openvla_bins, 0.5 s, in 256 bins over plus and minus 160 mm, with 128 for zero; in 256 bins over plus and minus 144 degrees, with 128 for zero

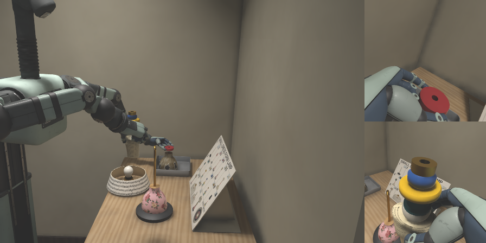R -166 63 1020, -18 61 77, 97 -4 25, 41, tips 12 10 105, 19 64 105, 6 63 106, -8 37 47. L -76 146 1680, 69 53 -49, -66 18 -73, 31, tips 13 -8 105, 13 -66 105, 5 -36 57, -8 -34 51. Base. Camera 1457, 3 -96 -27

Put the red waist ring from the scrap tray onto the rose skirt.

128 128 128 128 128 128 82 128 128 128 128 128 128 128 128 128 128 128 128 125 86 47 127 137 131 51 128 128 128 128 128 128 128 128 127 128 127 126 128 128 128
